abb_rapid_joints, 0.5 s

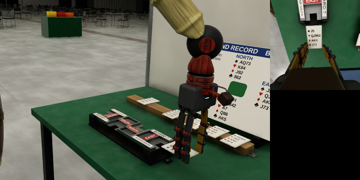R joints 46 50 22 64 0 44 -134, 525 -518 937, 0 1 -100, 100 -5 0, 56. Torso joints 388. Base. Camera -21 -907 1290, 63 72 -29, 76 -65 4
MoveAbsJ [46.5,50.4,22.2,63.8,0.5,43.9,-134.2], vmax, fine, tool0;
g_MoveTo 56.2;
Set_torso [388.4];
Set_base [0.0,0.0,0.0];

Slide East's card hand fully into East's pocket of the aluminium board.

MoveAbsJ [46.0,50.2,23.2,64.7,0.0,41.9,-134.1], vmax, fine, tool0;
g_MoveTo 49.9;
Set_base [0.0,-0.1,0.0];
